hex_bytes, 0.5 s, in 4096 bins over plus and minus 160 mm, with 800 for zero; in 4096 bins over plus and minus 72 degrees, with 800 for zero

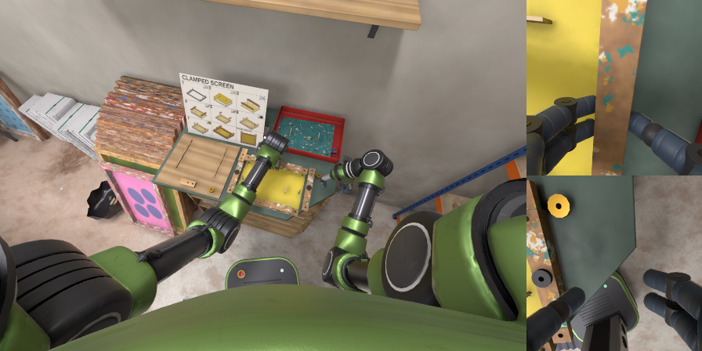R 298 771 355, 0 100 0, 96 0 -28, 51, tips 0 -34 145, 12 34 147, -12 34 147. L 61 792 489, -1 100 -3, 27 3 96, 22, tips 0 18 144, 12 -21 146, -12 -21 146. Base. Head -5 62. Camera 859, 0 88 47, 100 0 0

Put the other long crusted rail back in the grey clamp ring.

80080080080080080097B80080080080080080080080080080680F8138128097F1F1380081381380080D7F2800800800800800800800800
